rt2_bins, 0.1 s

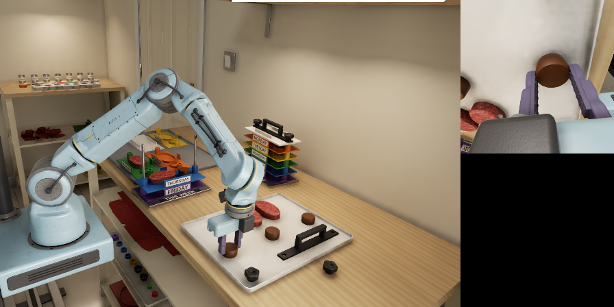R 384 -428 29, -1 1 -100, -100 0 1, 37. Base. Camera -85 -985 546, 57 74 -36, 80 -60 6

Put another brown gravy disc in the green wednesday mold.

0 128 128 136 128 128 128 151 128 128 128
